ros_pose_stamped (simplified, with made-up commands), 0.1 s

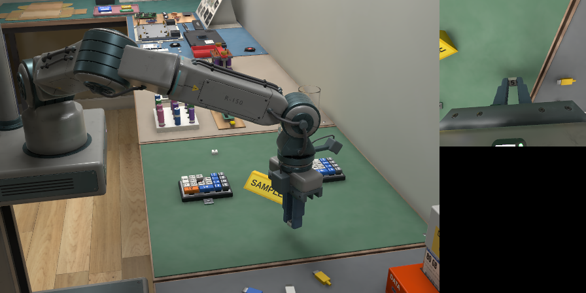R 543 -389 50, 0 0 -100, 34 -94 0, 16. Base. Camera 249 -1245 652, 15 88 -44, 98 -18 -2
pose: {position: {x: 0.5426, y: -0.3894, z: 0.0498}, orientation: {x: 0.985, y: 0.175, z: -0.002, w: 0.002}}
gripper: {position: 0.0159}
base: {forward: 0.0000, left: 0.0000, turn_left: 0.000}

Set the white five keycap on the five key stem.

pose: {position: {x: 0.5137, y: -0.3441, z: 0.0527}, orientation: {x: 0.990, y: 0.140, z: -0.004, w: -0.002}}
gripper: {position: 0.0108}
